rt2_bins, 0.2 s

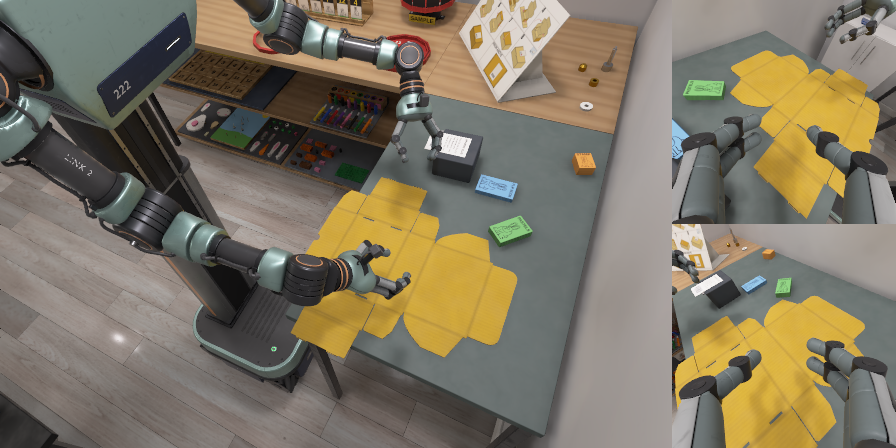R 582 -22 990, 42 67 -62, 78 -61 -14, 49, tips 0 -34 145, 12 33 146, -12 33 146. L 528 298 990, 37 -70 -61, -82 -56 14, 50, tips 0 34 146, 12 -33 147, -12 -33 147. Base. Camera 745 -437 1764, -33 49 -81, 90 43 -11

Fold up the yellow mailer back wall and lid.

0 128 128 128 128 128 128 155 128 128 128 128 128 128 128 128 128 128 128 128 128 128 128 154 128 128 128 128 128 128 128 128 128 141 104 128
